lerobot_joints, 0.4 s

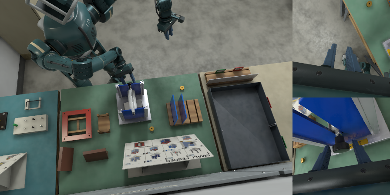R joints 114 -6 -123 110 -114 88 -5, 446 -10 94, 72 -30 -63, -64 -64 -42, 52. L joints 138 52 -124 96 -72 85 36, 495 308 273, 23 4 -97, -1 -100 -5, 24. Torso joints 404. Base. Camera 831 -358 1209, -21 28 -93, 80 60 0
{"right_j1.pos": 113.8, "right_j2.pos": -6.3, "right_j3.pos": -122.9, "right_j4.pos": 110.2, "right_j5.pos": -113.9, "right_j6.pos": 87.6, "right_j7.pos": -5.3, "right_grip.pos": 47, "left_j1.pos": 138.4, "left_j2.pos": 51.6, "left_j3.pos": -123.9, "left_j4.pos": 95.8, "left_j5.pos": -71.8, "left_j6.pos": 84.5, "left_j7.pos": 35.8, "left_grip.pos": 21, "t1.pos": 404.2, "forward.pos": 0.0, "left.pos": 0.0, "turn_left.pos": 0.0}

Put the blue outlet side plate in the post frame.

{"right_j1.pos": 119.9, "right_j2.pos": -5.5, "right_j3.pos": -111.7, "right_j4.pos": 116.8, "right_j5.pos": -104.1, "right_j6.pos": 94.9, "right_j7.pos": -0.7, "right_grip.pos": 47, "left_j1.pos": 138.4, "left_j2.pos": 51.6, "left_j3.pos": -123.9, "left_j4.pos": 95.8, "left_j5.pos": -71.8, "left_j6.pos": 84.5, "left_j7.pos": 35.8, "left_grip.pos": 21, "t1.pos": 404.3, "forward.pos": 0.1, "left.pos": 0.1, "turn_left.pos": 0.0}
